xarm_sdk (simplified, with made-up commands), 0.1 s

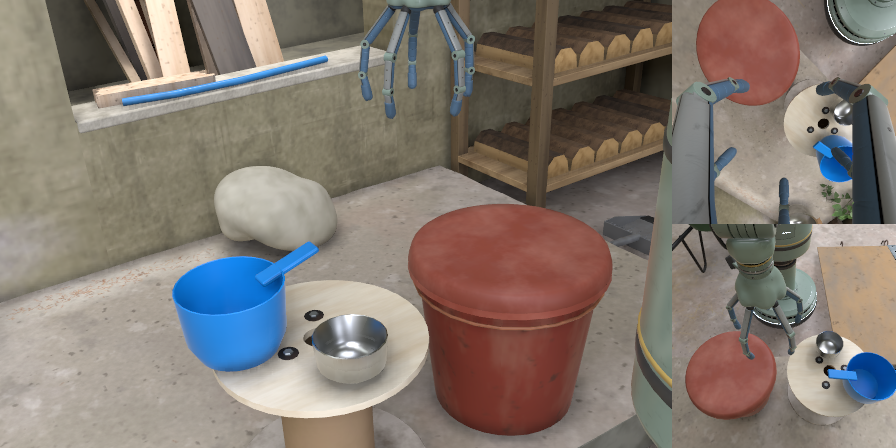R 618 -19 647, 3 3 -100, 21 98 3, 147, tips 0 -83 192, 74 -24 192, 46 63 192, -46 63 192, -74 -24 192. Camera -247 616 969, 79 -43 -45, -51 -86 -7
arm.set_servo_cartesian([618.3, -18.6, 646.9, 178.0, 1.2, 167.9])
arm.set_gripper_position(685)
arm.move_thumb(0.0, -82.9, 191.8)
arm.move_index(74.3, -24.1, 191.8)
arm.move_middle(45.8, 63.1, 191.8)
arm.move_ring(-45.8, 63.1, 191.8)
arm.move_little(-74.3, -24.1, 191.8)

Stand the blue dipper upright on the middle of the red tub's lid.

arm.set_servo_cartesian([613.3, 26.8, 624.0, 176.2, 2.1, 158.4])
arm.set_gripper_position(604)
arm.move_thumb(0.0, -74.9, 191.8)
arm.move_index(64.3, -21.1, 191.8)
arm.move_middle(39.8, 54.1, 191.8)
arm.move_ring(-39.8, 54.1, 191.8)
arm.move_little(-64.3, -21.1, 191.8)
